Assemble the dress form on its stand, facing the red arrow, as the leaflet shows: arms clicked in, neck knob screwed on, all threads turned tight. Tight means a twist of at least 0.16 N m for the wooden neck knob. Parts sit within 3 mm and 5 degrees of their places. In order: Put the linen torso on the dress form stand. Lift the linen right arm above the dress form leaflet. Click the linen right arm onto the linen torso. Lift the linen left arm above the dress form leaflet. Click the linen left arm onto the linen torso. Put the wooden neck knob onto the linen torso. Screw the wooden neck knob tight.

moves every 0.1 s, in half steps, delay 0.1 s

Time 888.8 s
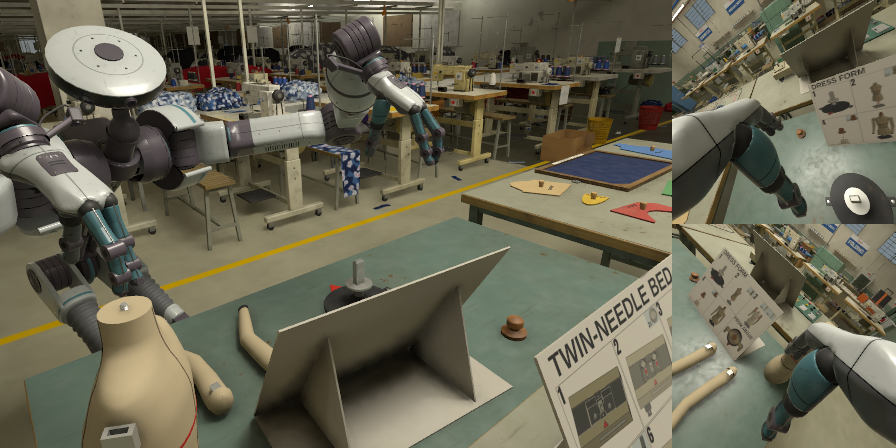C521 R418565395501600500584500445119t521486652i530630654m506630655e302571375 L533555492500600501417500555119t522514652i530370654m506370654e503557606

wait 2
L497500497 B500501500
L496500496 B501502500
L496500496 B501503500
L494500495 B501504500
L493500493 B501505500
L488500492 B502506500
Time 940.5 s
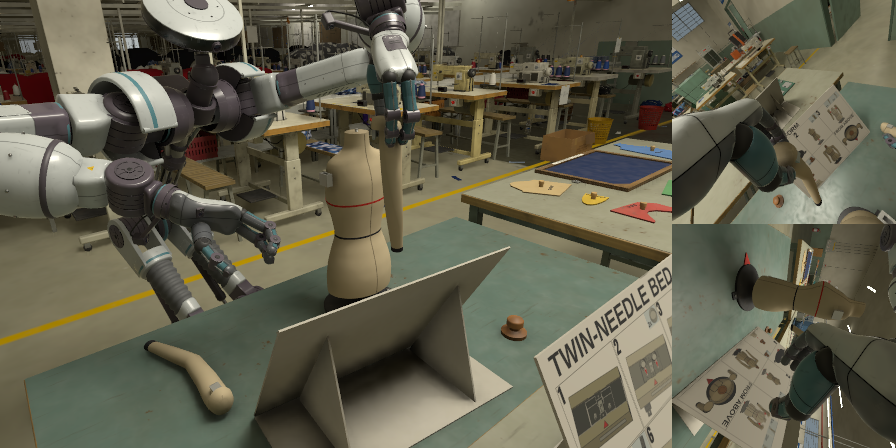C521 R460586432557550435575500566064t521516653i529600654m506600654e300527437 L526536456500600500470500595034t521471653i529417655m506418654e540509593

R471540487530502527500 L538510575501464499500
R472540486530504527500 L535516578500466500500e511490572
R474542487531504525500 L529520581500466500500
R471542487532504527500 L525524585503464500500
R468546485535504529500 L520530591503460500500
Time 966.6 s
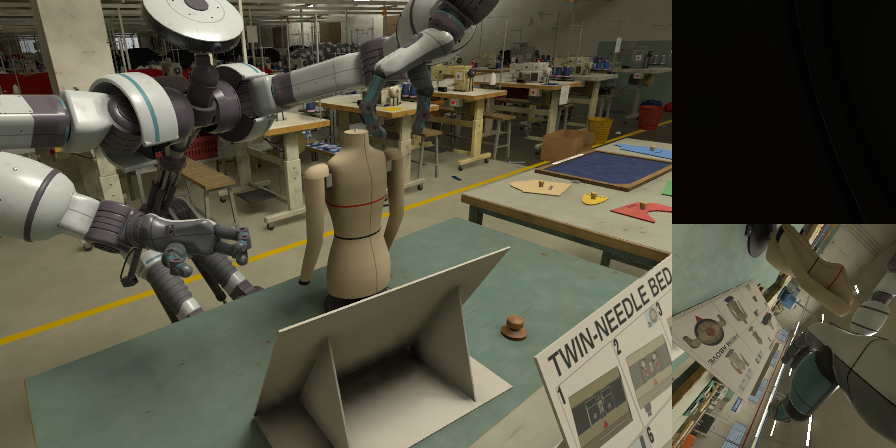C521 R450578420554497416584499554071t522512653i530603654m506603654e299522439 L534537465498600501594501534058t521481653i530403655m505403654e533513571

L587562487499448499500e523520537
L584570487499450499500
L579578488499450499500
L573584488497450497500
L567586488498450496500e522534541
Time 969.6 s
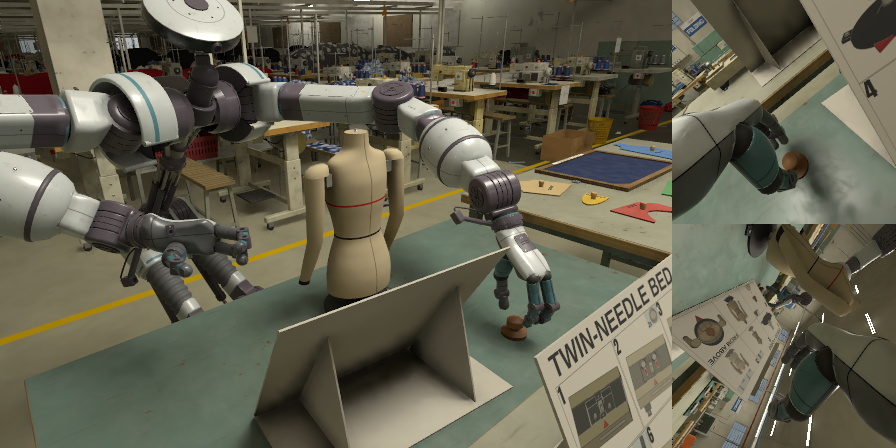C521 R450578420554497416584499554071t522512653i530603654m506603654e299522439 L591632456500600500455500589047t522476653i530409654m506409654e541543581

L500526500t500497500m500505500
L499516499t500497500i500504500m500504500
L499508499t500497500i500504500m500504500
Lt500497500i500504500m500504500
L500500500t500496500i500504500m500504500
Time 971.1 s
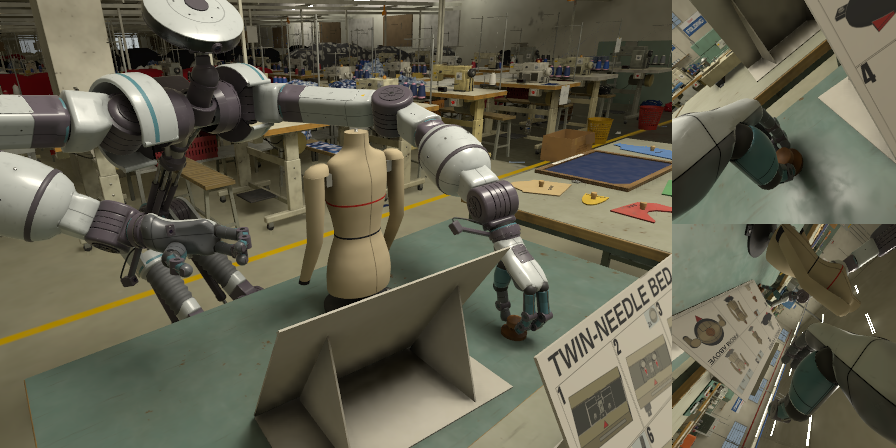C521 R450578420554497416584499554071t522512653i530603654m506603654e299522439 L591636456500600500455500589024t521467653i530421654m506422654e540545580

Lt502476493i499516495
Lm500508497
Lt503475493i499517495
Lt503475492
L500500500t503474492i500518494
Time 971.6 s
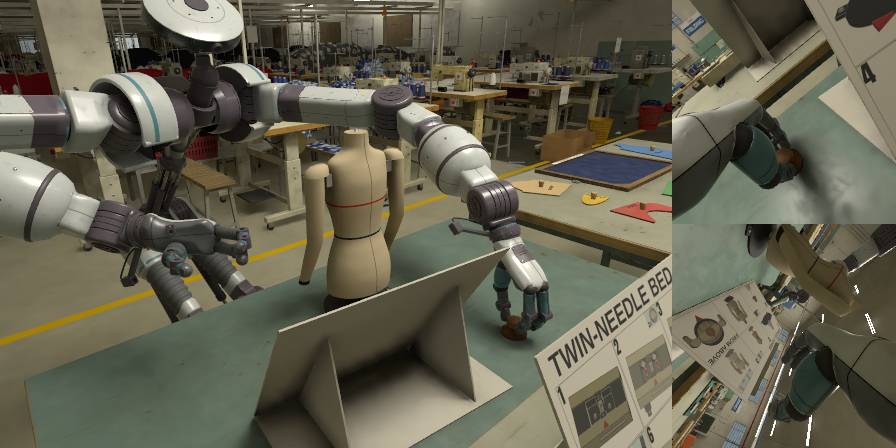C521 R450578420554497416584499554071t522512653i530603654m506603654e299522439 L590636456500600500455500589024t521466653i530421655m505423654e540545580

L500494500t503473491
L500484500t503473491i499519493m501509496
L499466501500498500500t503472491
L494448503500494500500i499520493
L487430505500486500500t503471490e504436514
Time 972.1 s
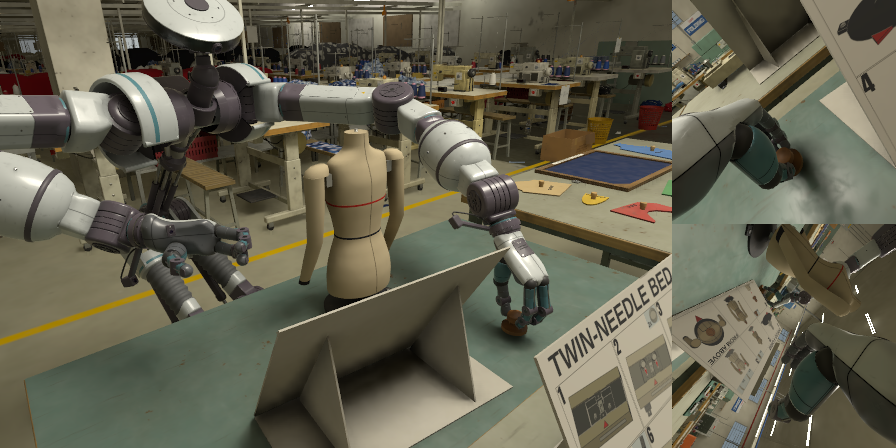C521 R450578420554497416584499554071t522512653i530603654m506603654e299522439 L590630456500600500453500588024t521466653i530421655m506423654e541540581

L479420508500480500500t504470490e501416517
L471406511500470500500t504468489i499522492m501510496e497400519
L462402515501464501500e491398513
L457398515501460501500e484396512
L455398516501458501500e480404504
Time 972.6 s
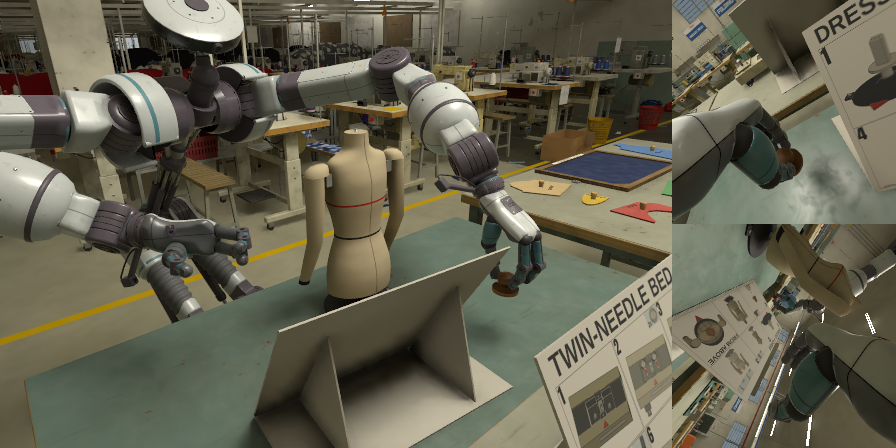C521 R450578420554497416584499554071t522512653i530603654m506603654e299522439 L582606459500600499430500572023t522466653i530421655m506423654e539515586

L453400516503456500500e476412503
L451400518503458500500e472414499
L448404518501458501500e476432503
L450402519501458501500e480448504
L449404521503456500500e476448497
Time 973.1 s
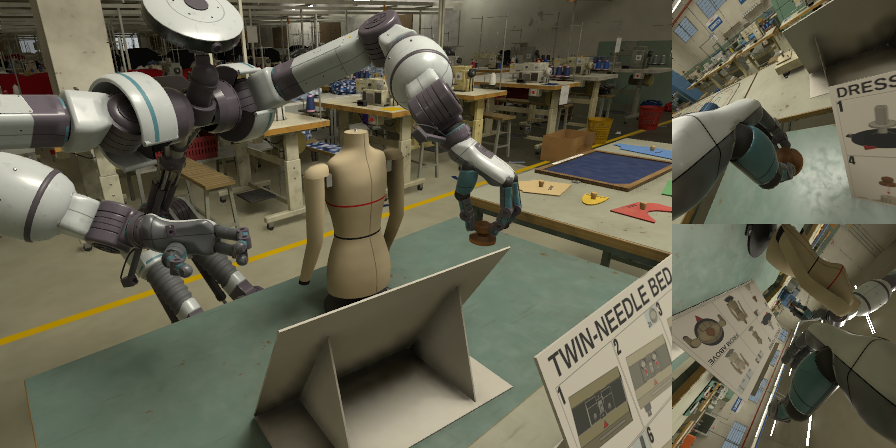C521 R450578420554497416584499554071t522512653i530603654m506603654e299522439 L569580464500600499408500540023t522466653i530421655m506423654e534495588

L446404521503456500500e471446490
L442406520501458501500e478462491
L437408521503458503500e477464487
L437412524503458503500e479472484
L435412524503458503500e479474481
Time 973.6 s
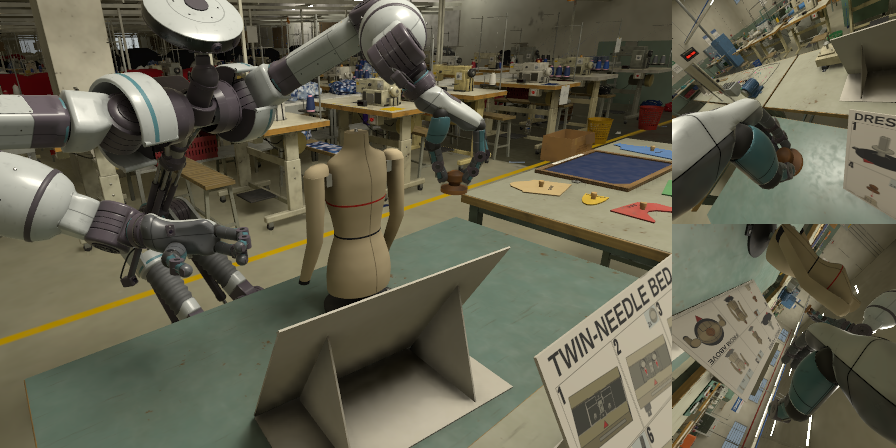C521 R450578420554497416584499554071t522512653i530603654m506603654e299522439 L555555470501600499400501501023t522466653i530421655m506423654e528484586

L432418527503458503500
L428418526503458503500
L422424529504456501500
L418430531504456501500e458452478
L414440533503458503500e458454481
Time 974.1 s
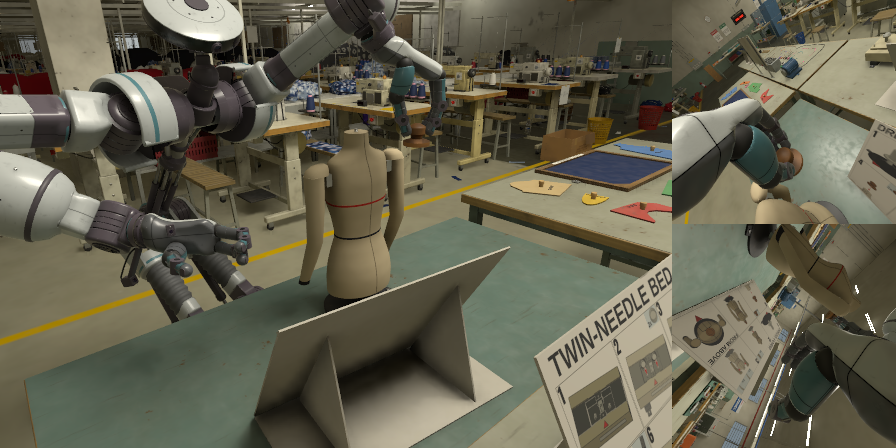C521 R450578420554497416584499554071t522512653i530603654m506603654e299522439 L536535478501600499408501462023t522466653i530421655m506423654e520473583

L410448534503460503500e460458485
L412464534503462503500e457456488
L421478531503464503500e463464488
L437494524503472503500e477480490
L454508515503482506500e490494491
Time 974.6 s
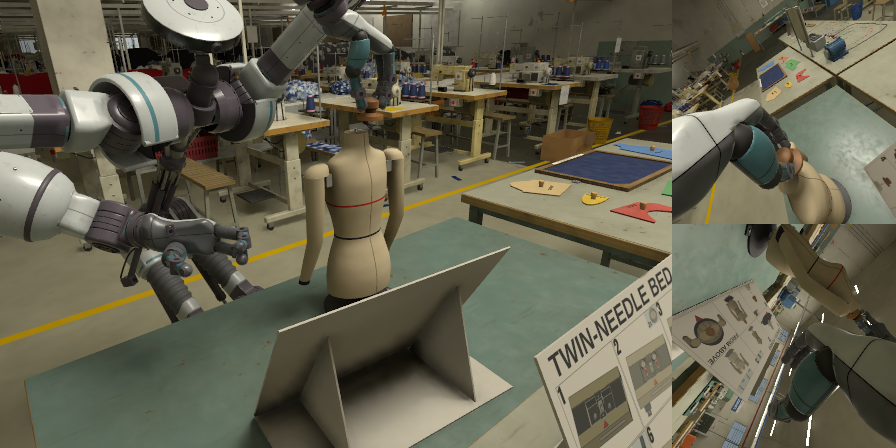C521 R450578420554497416584499554071t522512653i530603654m506603654e299522439 L515526487502600499425501434023t522466653i530421655m506423654e510463581

L475516507502490504500
L490516502
hold
Lt505468488i499522491
L500500500501500501500
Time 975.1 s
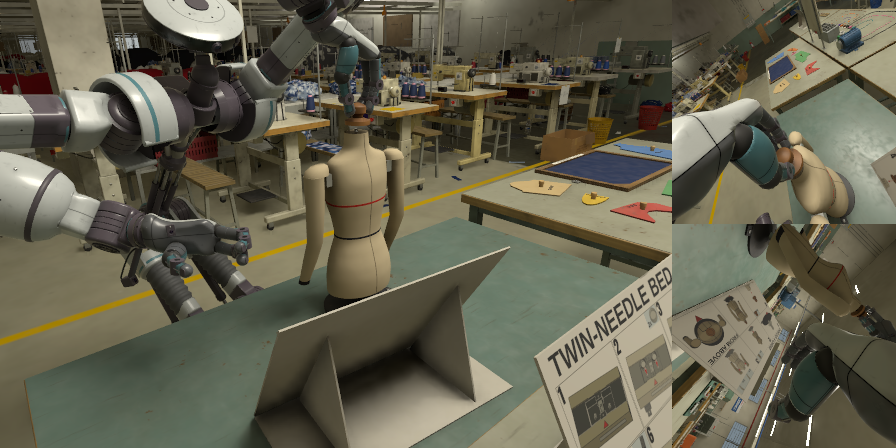C521 R450578420554497416584499554071t522512653i530603654m506603654e299522439 L512529488500600500428500431023t522466653i531421655m506423654e510464580

hold
hold
L499502501
L494506503
L494510503
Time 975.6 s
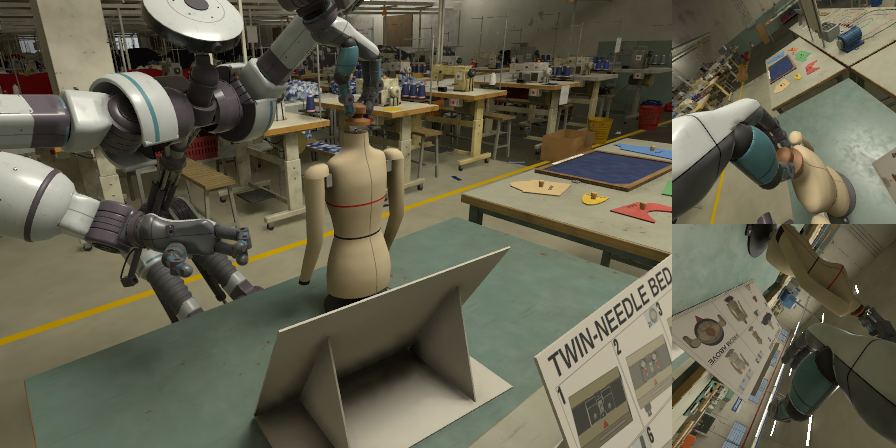C521 R450578420554497416584499554071t522512653i530603654m506603654e299522439 L512529488500600500428500431023t523465653i531421654m506423654e510464580

L497512503
L499512501
L500508500
L500504500
hold
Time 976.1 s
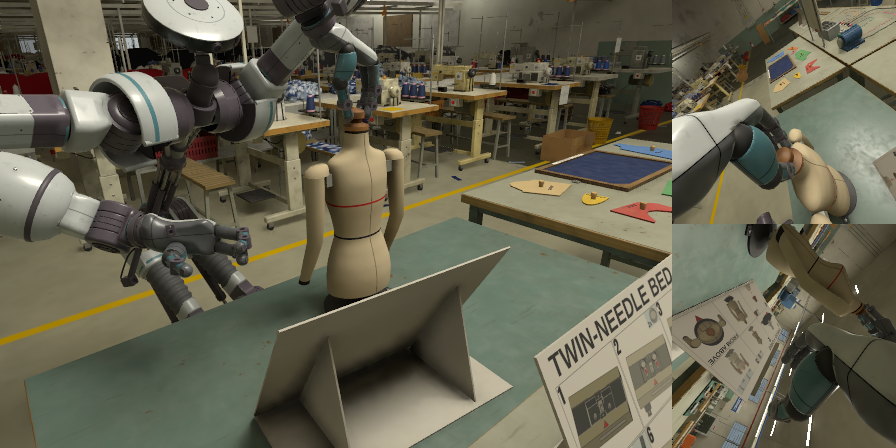C521 R450578420554497416584499554071t522512653i530603654m506603654e299522439 L511531489500600500428501431023t523466653i531422654m506423654e511465580

hold
L500502500499504501500t503470490i498521492m500509496
L500502500499510501500t503476493i498517494m500507497
L500502500500528500500t502480495i499515496m500506498
L500502500500550500500t502482495i500513496m501504498
L501502501500576500500t501484496i500512497m501503499e528502561
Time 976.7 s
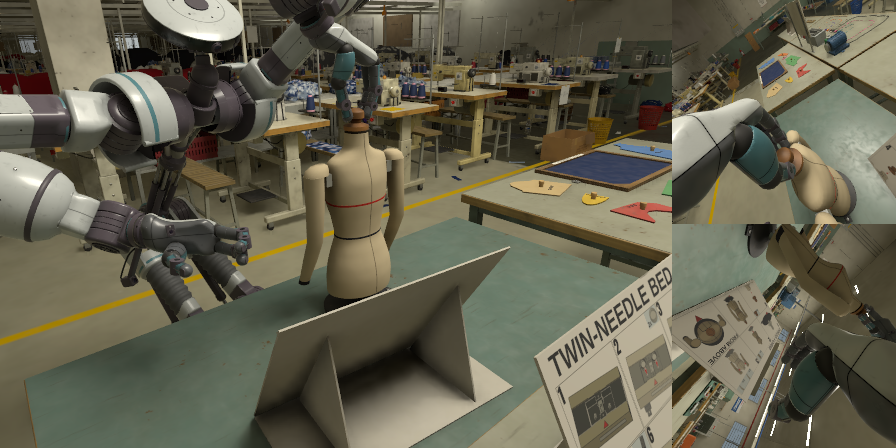C521 R450578420554497416584499554071t522512653i530603654m506603654e299522439 L511531488500600500416500446024t523466653i530421654m505423654e513465584

L501502501500596500500t500486497i499511497
L501502501499606501500t500485496i499512496e550524597
L501502501499608501500t501484496
L501502501499608501500e562554605
L503502503497608500500t501482495i499513496m500504498
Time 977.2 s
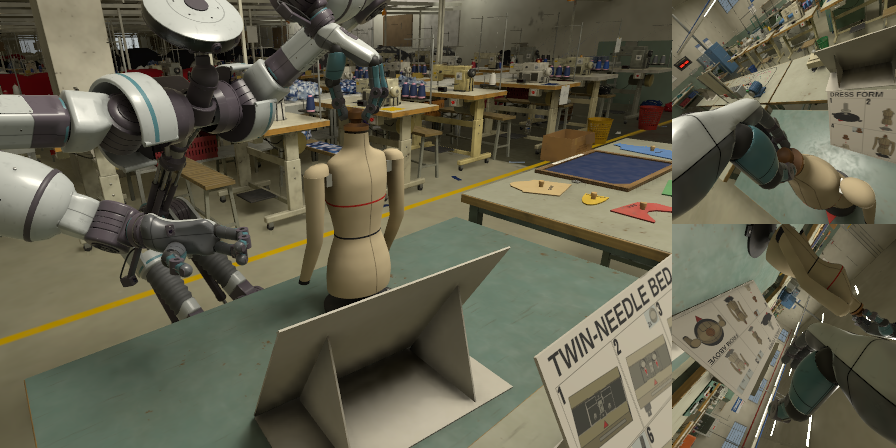C521 R450578420554497416584499554071t522512653i530603654m506603654e299522439 L511531488500600501407500536024t523467653i530421654m506423654e525472606

L503500503497604500500t500481495e557574589
L503502503499600501500i500514496m500505498
L503502500499596501500t500480495e542578555
L503502500499590501500
L503502500499586501500
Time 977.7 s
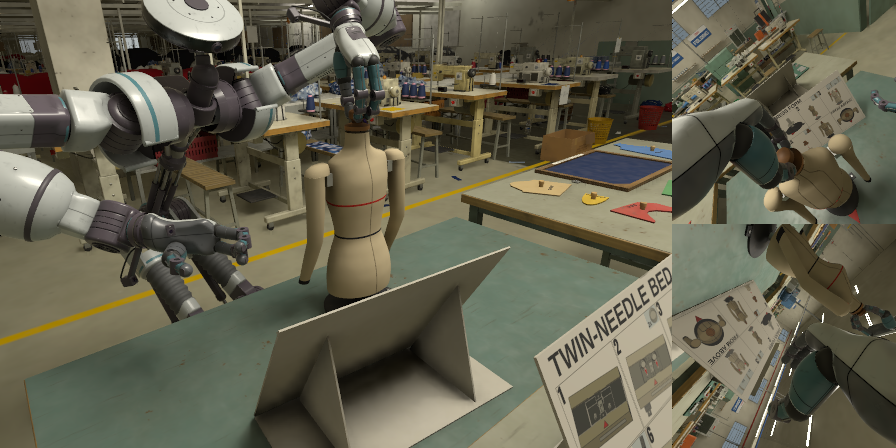C521 R450578420554497416584499554071t522512653i530603654m506603654e299522439 L511531489501600501470500595024t523466653i530421654m505423654e538491622

L503502500500586503500e530574500
L504502501500586503500t500482495i499513496m501504498
L503502500500590503500
L503502500501592501500t499483495e517568443
L501502499501596501500
